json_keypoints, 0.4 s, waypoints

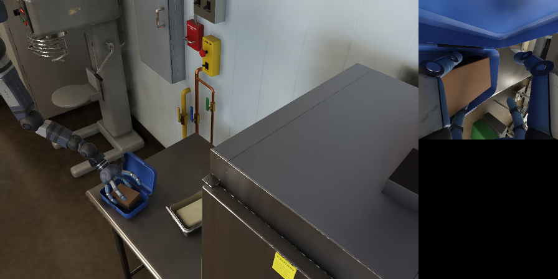R 395 269 78, 67 30 -68, 71 -53 47, 124, tips 0 -71 147, 70 0 147, 0 70 147, -72 0 147. Base. Camera 1472 -124 1332, -59 48 -65, 61 79 2
{"arm": {"points": [314.1, 232.9, 159.1, 343.8, 307.7, 44.5, 445.9, 230.8, 111.7], "thumb": [0.0, -70.7, 146.6], "index": [69.7, 0.0, 146.6], "middle": [0.0, 69.7, 146.6], "ring": [-71.5, -0.1, 147.0]}, "base": [0.0, 0.0, 0.000]}

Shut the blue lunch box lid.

{"arm": {"points": [325.6, 235.8, 220.6, 335.9, 312.2, 98.8, 461.1, 245.7, 172.4], "thumb": [0.0, -78.1, 146.5], "index": [77.7, 0.0, 146.7], "middle": [0.0, 77.7, 146.7], "ring": [-78.2, -0.1, 146.8]}}
